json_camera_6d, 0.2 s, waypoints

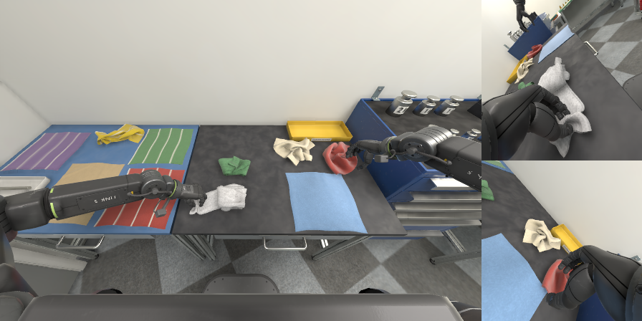R 408 2 576, 0 64 77, -18 -76 63, 44, tips 13 11 104, 18 67 105, 3 68 105, -11 68 102, -23 70 92. L -165 167 620, 1 64 77, -95 24 -19, 12, tips 12 -24 105, 20 -48 106, 6 -50 105, -9 -34 56, -18 -33 50. Base. Head 0 50. Camera 1397, 0 -64 -77
{"right": {"position": [0.408, 0.002, 0.576], "rotation": [-0.984, 0.137, -0.116, -0.179, -0.756, 0.629], "gripper": 0.044, "thumb": [0.013, 0.011, 0.104], "index": [0.018, 0.067, 0.105], "middle": [0.003, 0.068, 0.105], "ring": [-0.011, 0.068, 0.102], "little": [-0.023, 0.070, 0.092]}, "left": {"position": [-0.165, 0.167, 0.620], "rotation": [0.307, 0.731, -0.609, -0.952, 0.240, -0.192], "gripper": 0.012, "thumb": [0.012, -0.024, 0.105], "index": [0.020, -0.048, 0.106], "middle": [0.006, -0.050, 0.105], "ring": [-0.009, -0.034, 0.056], "little": [-0.018, -0.033, 0.050]}, "base": [0.000, 0.000, 0.000], "head": [-0.001, 0.874]}

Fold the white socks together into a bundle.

{"right": {"position": [0.407, 0.002, 0.576], "rotation": [-0.984, 0.137, -0.116, -0.179, -0.755, 0.631], "gripper": 0.045, "thumb": [0.013, 0.011, 0.104], "index": [0.018, 0.068, 0.105], "middle": [0.003, 0.068, 0.105], "ring": [-0.011, 0.069, 0.102], "little": [-0.023, 0.071, 0.092]}, "left": {"position": [-0.163, 0.169, 0.623], "rotation": [0.307, 0.730, -0.611, -0.952, 0.240, -0.192], "gripper": 0.001, "thumb": [0.012, -0.030, 0.105], "index": [0.020, -0.041, 0.106], "middle": [0.006, -0.044, 0.105], "ring": [-0.009, -0.034, 0.056], "little": [-0.017, -0.033, 0.049]}, "base": [0.000, 0.000, 0.000], "head": [0.001, 0.874]}
